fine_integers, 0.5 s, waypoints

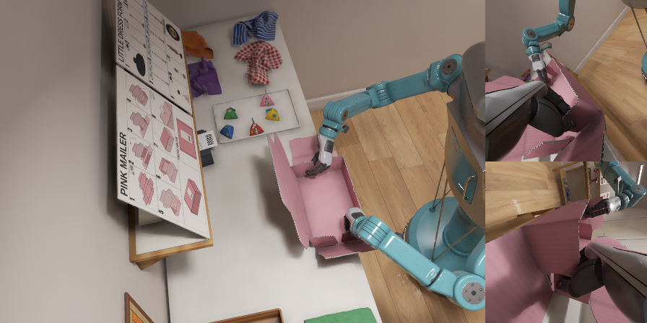R 632 -117 818, 62 2 -78, 2 100 5, 0, tips 15 37 124, 21 50 125, 4 51 125. L 559 154 844, 15 -1 -99, -4 100 -1, 0, tips 16 -37 123, 21 -50 124, 5 -51 125. Base. Camera 821 822 2213, 3 -59 -80, -98 12 -12
63230,-11656,81827,491,24728,474,0,1457,3716,12391,2062,5009,12452,426,5131,12499,55920,15431,84448,-666,29889,-164,0,1556,-3684,12348,2102,-5004,12428,479,-5070,12472,0,0,0

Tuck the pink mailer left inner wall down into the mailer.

62819,-11663,81091,483,24781,491,0,1692,4900,11999,1998,4412,12205,479,4609,12226,55940,15417,84402,-679,29891,-169,0,1695,-4778,11968,2022,-4481,12204,489,-4586,12216,5,5,2
